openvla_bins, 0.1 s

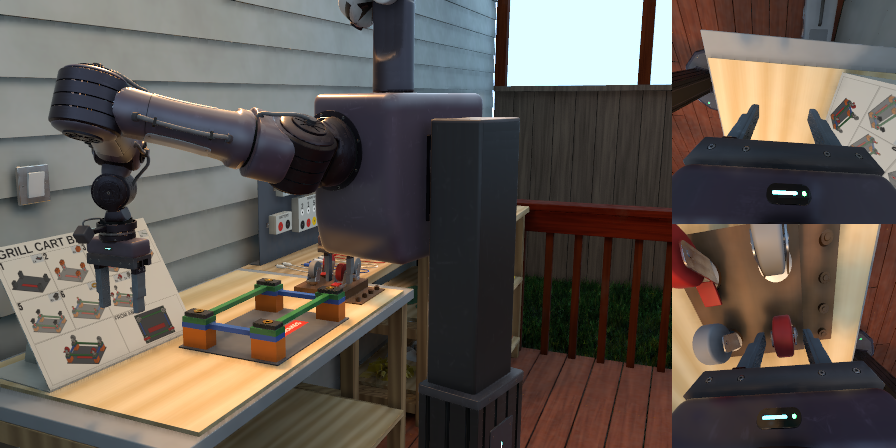R 9 151 1970, 1 99 17, 88 7 -47, 54. L -391 144 1287, 1 98 18, -89 -7 44, 70. Base. Camera 564, 0 -98 -18

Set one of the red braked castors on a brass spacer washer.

128 128 128 128 128 128 57 128 128 128 128 128 128 163 128 128 128
